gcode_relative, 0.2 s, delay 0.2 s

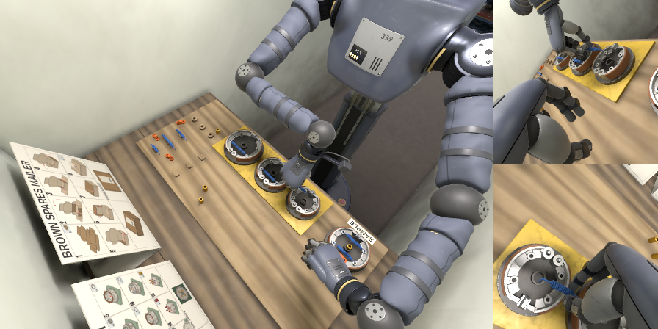R 406 82 103, -32 1 -95, 95 -1 -32, 0, tips 15 36 124, 16 56 126, 7 44 66, -10 42 58, -22 41 53. L 565 273 144, 1 -24 -97, 44 87 -21, 31, tips 15 -24 124, 24 -70 125, 7 -70 126, -10 -40 66, -22 -39 60. Base. Camera 806 239 800, -39 -40 -83, -75 66 3

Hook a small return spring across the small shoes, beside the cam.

T1 G91 G1 X-1.5 Y2.5 Z-12.8 A0.0 B0.5 C0.0 S0.4
T2 G91 G1 X0.0 Y0.0 Z0.0 A0.0 B0.0 C0.0 S31.2
